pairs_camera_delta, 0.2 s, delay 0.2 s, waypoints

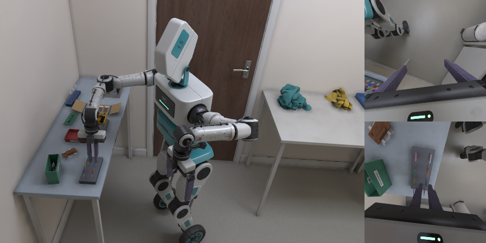R -460 199 1603, -7 90 42, 100 6 4, 19. L -16 256 1240, -7 80 60, 52 54 -66, 128. Base. Camera 1262, 7 -80 -60

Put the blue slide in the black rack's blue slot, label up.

R: position x=-1 y=+4 z=+3 rotation rx=-0.1 ry=+0.4 rz=+0.7 | L: position x=+0 y=+0 z=+0 | base forward=+0 left=+0 turn_left=+0.1
